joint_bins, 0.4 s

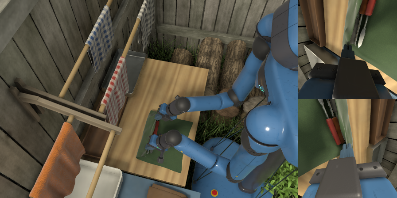R joints -35 4 111 -19 -85 -58, 506 -8 74, 57 0 -82, 82 0 57, 2. L joints -8 -6 122 -5 -82 -83, 507 173 75, 57 0 -82, -82 0 -57, 2. Torso joints 654. Base. Camera 289 687 1423, 19 -50 -85, -96 -28 -5

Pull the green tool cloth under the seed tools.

116 110 136 112 146 143 0 123 105 136 120 160 135 1 128 128 128 128
